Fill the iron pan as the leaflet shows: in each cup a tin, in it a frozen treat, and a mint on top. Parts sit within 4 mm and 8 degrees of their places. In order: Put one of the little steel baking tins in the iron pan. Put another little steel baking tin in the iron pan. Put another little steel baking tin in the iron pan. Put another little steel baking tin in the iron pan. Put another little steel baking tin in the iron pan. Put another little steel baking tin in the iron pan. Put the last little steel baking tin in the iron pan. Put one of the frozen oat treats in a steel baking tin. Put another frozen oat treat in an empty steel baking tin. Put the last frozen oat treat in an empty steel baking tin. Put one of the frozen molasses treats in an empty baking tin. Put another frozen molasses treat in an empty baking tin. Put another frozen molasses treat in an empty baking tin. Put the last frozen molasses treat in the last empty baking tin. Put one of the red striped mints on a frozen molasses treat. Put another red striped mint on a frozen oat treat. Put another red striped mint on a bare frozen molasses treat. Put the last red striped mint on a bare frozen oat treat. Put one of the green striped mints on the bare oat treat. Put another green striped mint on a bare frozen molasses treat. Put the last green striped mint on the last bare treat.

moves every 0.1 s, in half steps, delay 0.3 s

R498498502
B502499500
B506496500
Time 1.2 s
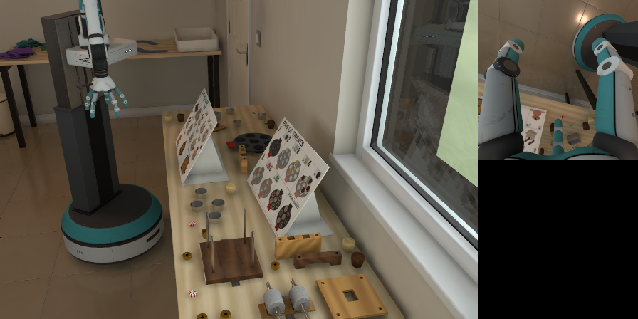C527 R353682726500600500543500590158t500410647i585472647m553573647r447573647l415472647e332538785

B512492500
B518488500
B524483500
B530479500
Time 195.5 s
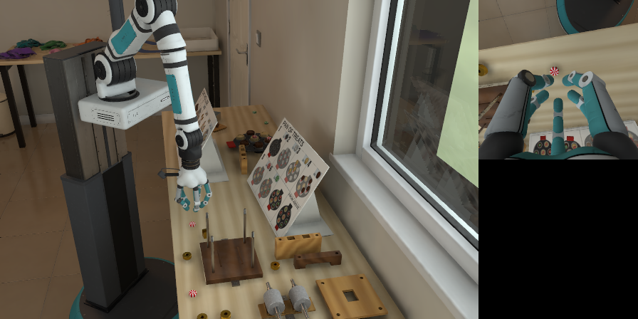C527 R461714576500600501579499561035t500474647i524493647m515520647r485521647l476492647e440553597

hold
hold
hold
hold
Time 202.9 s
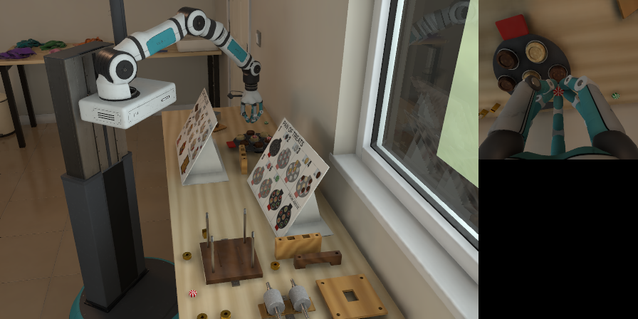C527 R515707755500600500579500561017t500484646i516495646m510513646r490514646l484495646e454583699

R497498496
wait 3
R498506498
R498518498500502500500
R497532496
R497542496
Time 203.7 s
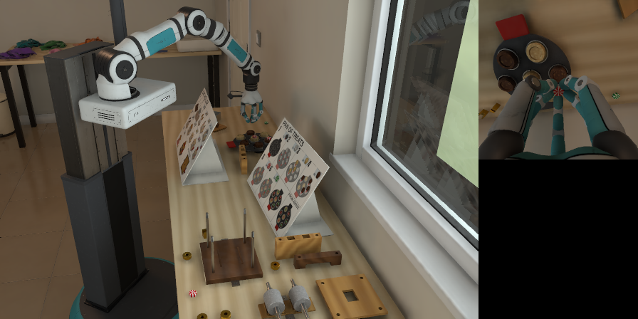C527 R515707754500600500579500561017t500484646i516495646m510513646r490514646l485495646e454583699

R498540498
R498532498t500504498i494502497m497495497r503496497l505501497
R496520499t500501499i498501499m499498499r501498499l502500499
R498510498t500499500i501500500m500501500r500501500l499500500
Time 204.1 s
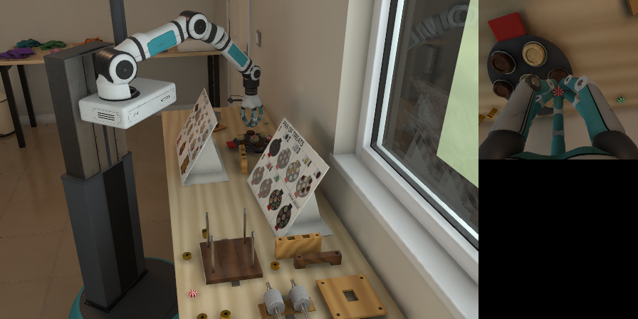C527 R515714754500600500579500561017t500484646i516495646m510513646r490514646l485495646e455587700

R498504498
Rt500499500i501500500m501501500r500501500l499500500
Rt500499500r499501500
Rt500497500i503499500m502502500r498502500l497499500
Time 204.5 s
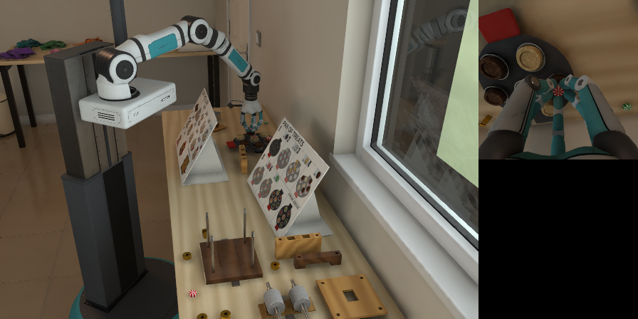C527 R515719754500600500579500561019t500483647i517495647m511514647r490514646l484495646e456591701

Rt500495500i505498500m503504500r497504500l495498500
Rt500495500m502504500
hold
R498492498
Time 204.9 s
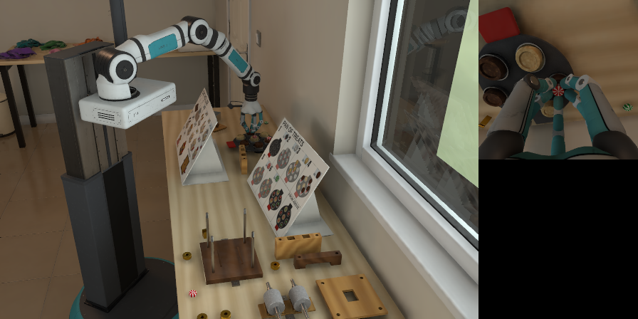C527 R515720754500600500579500561022t500481647i518494647m512515647r489516646l482494646e456592701

R497480494l499500500
R496462478t500498500i502500500m501502500r499501500l498499500
R497446454
R497438429m501501500r499501500
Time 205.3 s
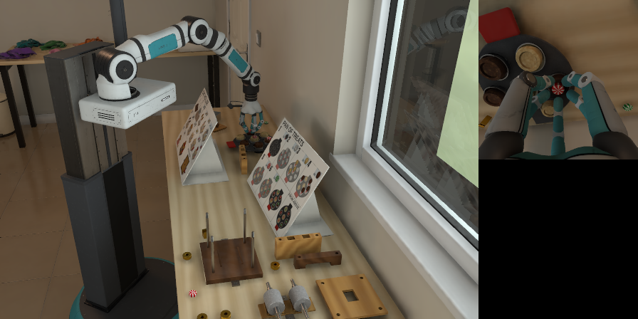C527 R515719754500600500579500561031t500476647i523493647m514519647r486519647l478493646e456591701

R495440411
R493448400
R493454396
R492460394
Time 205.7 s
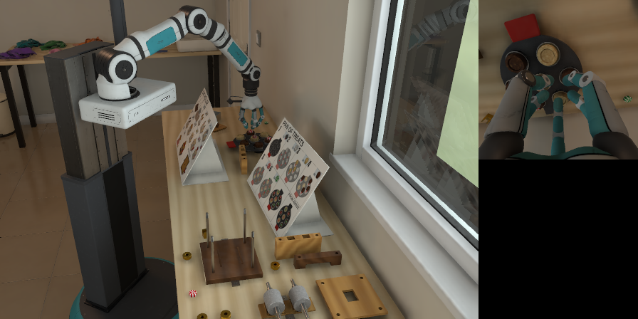C527 R514709745500600500579500561034t500475647i524493647m515521647r486520647l476492646e455579695

R492462394
R492466392
R492468392
R492470392
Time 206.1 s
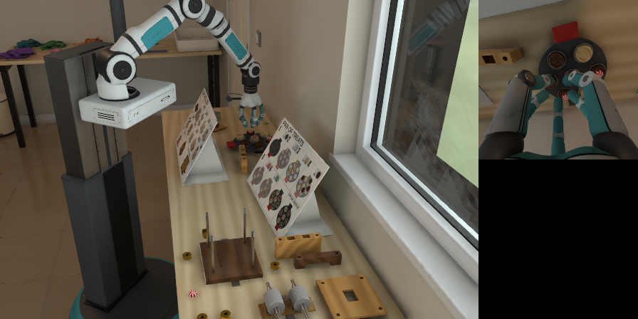C527 R513700724500600501579499561035t500474647i524493647m515520647r485520647l476492646e454563684

R492470392
R491472390
R489474390
R487474390
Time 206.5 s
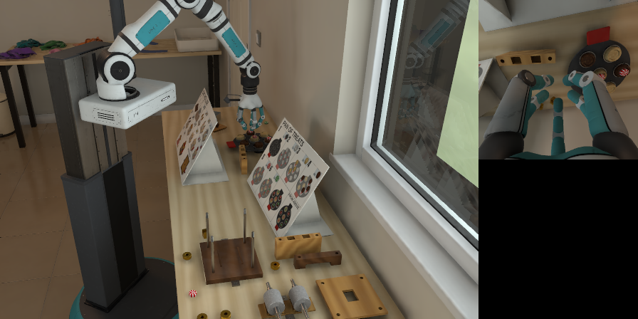C527 R512693701500600501579500561035t500474647i524493647m515520647r485520647l476492646e452553671

R487474390
R486478391
R483480389
R479484390
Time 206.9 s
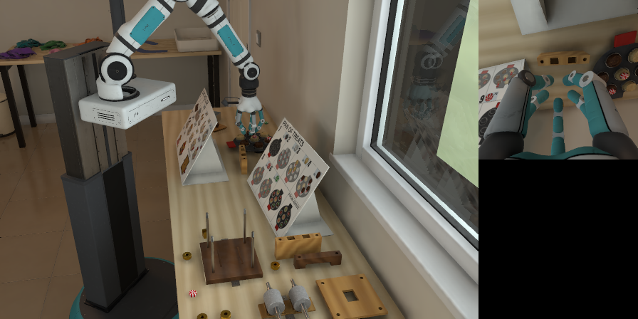C527 R511688677500600501579500561035t500474647i524493647m515520647r485520647l476492646e449545659

R475488391
R471494391
R467498392
R467500390
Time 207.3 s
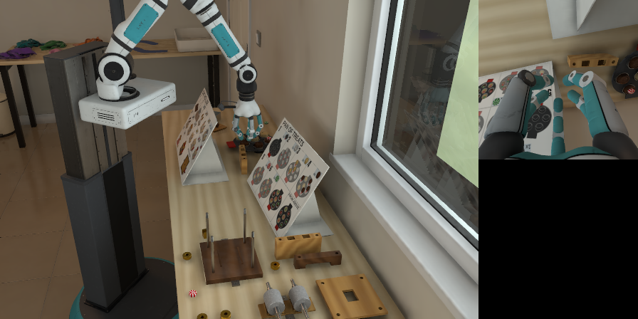C527 R508684654500600501579499561035t500474647i524493647m515520647r485520647l476492646e445540647

R467500390
R465502393
R467504392
R467504392
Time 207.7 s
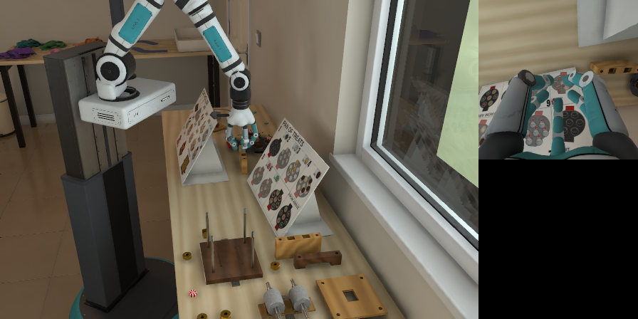C527 R502683631500600501579499561035t500474647i524493647m515520647r485520647l476492646e442538637

R465502393
R465502393
R465502391
R465500391
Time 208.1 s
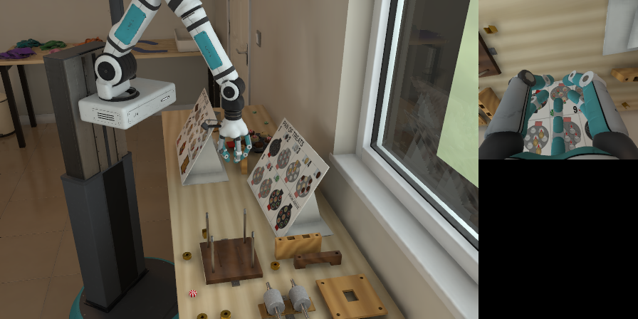C527 R495684608500600501579499561035t500474647i524493647m515520647r485520647l476492646e439538626

R464498393
R464498393
R462498393
R462498395
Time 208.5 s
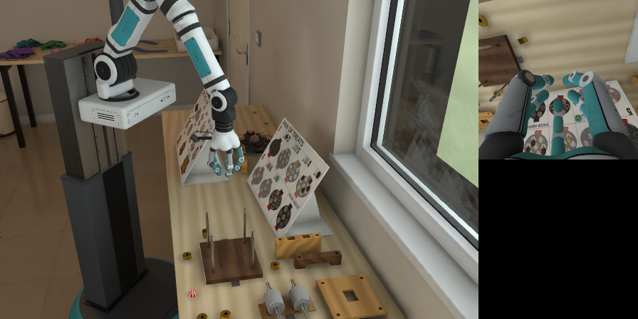C527 R488685584500600501579499561035t500474647i524493647m515520647r485520647l476492646e437540615

R462498395
R462498395
R460500394
R460504396
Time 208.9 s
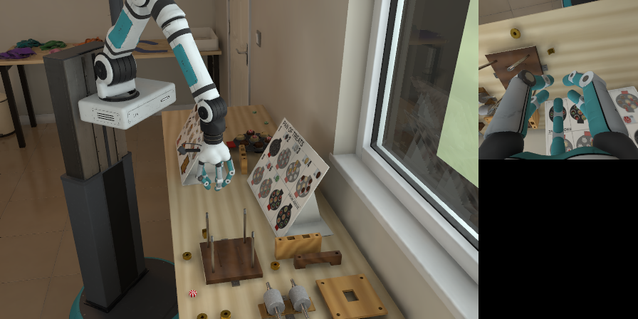C527 R481685562500600501579499561035t500474647i524493647m515520647r485520647l476492646e433543604

R462508395
R466514396
R470522396
R475532399
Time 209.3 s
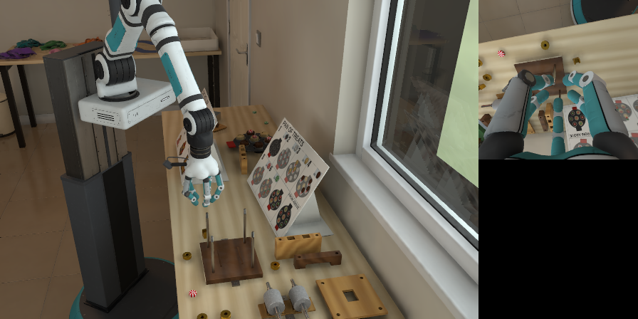C527 R473685539500600501579499561035t500474647i524493647m515520647r485520647l476492646e430548593

R480544402
R489556408
R497568417
R505576428
